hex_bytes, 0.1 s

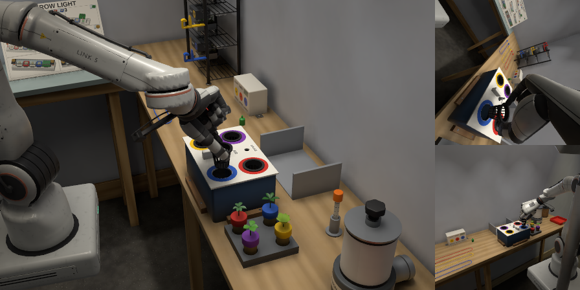R -16 608 983, 52 84 11, -20 0 98, 30, tips 21 31 177, 21 101 178, 9 64 89, -14 61 80, -31 59 72. Base. Camera 800, -2 52 85, 100 3 0

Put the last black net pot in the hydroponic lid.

8157FA81C800800800E43800800800800800800800800800800800800800800800800800800
